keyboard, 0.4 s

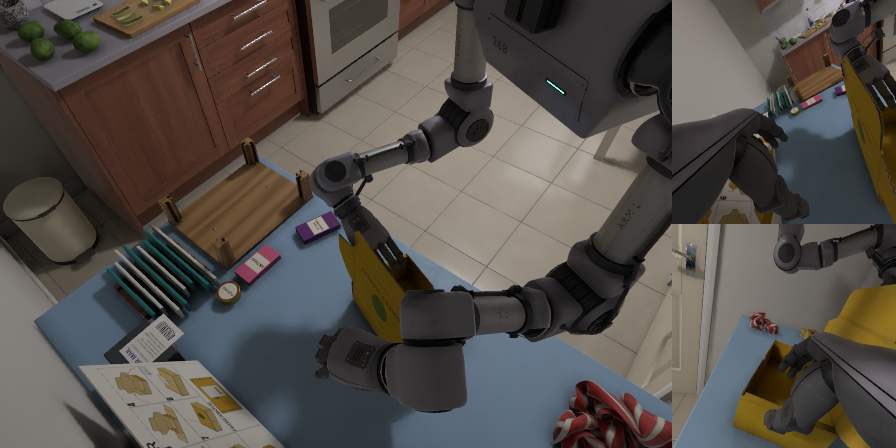R 73 849 592, 40 91 -10, 41 -28 -87, 55, tips 15 12 125, 24 82 125, 5 82 126, -14 82 122, -35 82 109. L 1 699 281, 2 99 12, 84 5 -54, 80, tips 15 1 124, 25 -94 126, 5 -94 125, -15 -94 122, -38 -93 107. Base. Camera 963, -5 78 63, 100 6 0

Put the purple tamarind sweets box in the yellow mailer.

L> a82 f42 s9 k4 q7 j2 x1
